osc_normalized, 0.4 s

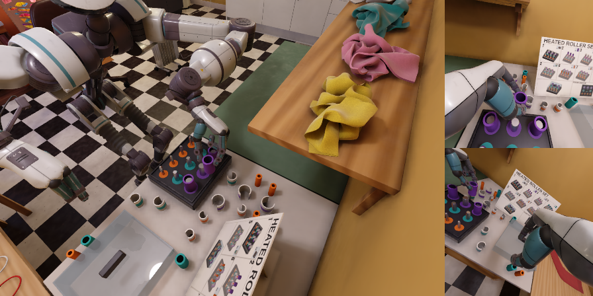R 489 -456 243, 1 0 -100, 100 0 1, 29, tips 21 24 153, 22 91 155, 9 55 92. L 705 -159 161, 16 -60 -78, -97 -24 -1, 19, tips 21 -30 153, 23 -82 155, 9 -56 79. Base. Camera 960 -480 722, -33 53 -78, 87 50 -3

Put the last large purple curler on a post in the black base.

[0.000, 0.000, 0.000, 0.000, 0.000, 0.000, 0.52, 0.000, 0.000, 0.000, 0.000, 0.000, 0.000, 0.000, 0.000, 0.000, -0.214, 0.031, 0.007, -0.041, -0.005, -0.094, 0.94, 0.000, 0.000, 0.000, 0.000, 0.000, 0.000, 0.000, 0.000, 0.000, 0.000, 0.000, 0.000]
